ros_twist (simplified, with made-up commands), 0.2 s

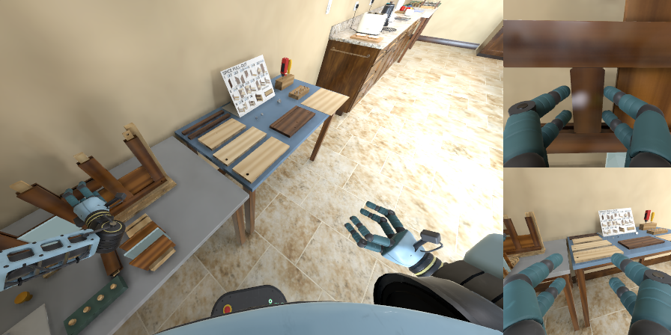R 272 -340 1020, 89 44 -9, 44 -90 -7, 60, tips 19 -38 131, 19 38 131, -19 38 131, -19 -38 131. L 512 505 970, 76 65 -2, -2 -1 -100, 41, tips 19 28 131, 19 -29 131, -19 -29 131, -19 28 131. Base. Camera 128 -12 1463, 63 -10 -77, -16 -99 0

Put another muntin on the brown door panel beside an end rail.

right_twist: {linear: {x: 0.000, y: 0.000, z: 0.000}, angular: {x: 0.00, y: 0.00, z: 0.00}}
right_gripper: {position: 0.060}
right_thumb: {thumb_x: 0.000, thumb_y: 0.000, thumb_z: 0.000}
right_index: {index_x: 0.000, index_y: 0.000, index_z: 0.000}
right_middle: {middle_x: 0.000, middle_y: 0.000, middle_z: 0.000}
right_ring: {ring_x: 0.000, ring_y: 0.000, ring_z: 0.000}
left_twist: {linear: {x: -0.001, y: -0.004, z: -0.057}, angular: {x: -0.05, y: 0.00, z: 0.00}}
left_gripper: {position: 0.041}
left_thumb: {thumb_x: 0.000, thumb_y: 0.000, thumb_z: 0.000}
left_index: {index_x: 0.000, index_y: 0.000, index_z: 0.000}
left_middle: {middle_x: 0.000, middle_y: 0.000, middle_z: 0.000}
left_ring: {ring_x: 0.000, ring_y: 0.000, ring_z: 0.000}
cmd_vel: {linear: {x: 0.000, y: 0.000}, angular: {z: 0.00}}
